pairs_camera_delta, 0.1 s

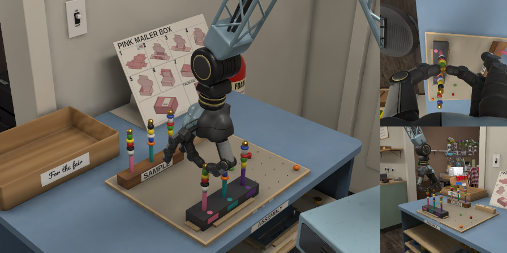R 35 98 1368, -7 85 53, -74 -40 54, 10, tips 0 -18 157, 30 95 176, 0 15 160, -30 97 175. Camera 919, 1 -87 -49

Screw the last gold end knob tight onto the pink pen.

position x=+2 y=+0 z=+1 rotation rx=+0.2 ry=+21.1 rz=+11.4 grip=-10 thumb thumb_x=+0 thumb_y=+4 thumb_z=-2 index index_x=+0 index_y=+0 index_z=+0 middle middle_x=+0 middle_y=-7 middle_z=-3 ring ring_x=+0 ring_y=-3 ring_z=+1
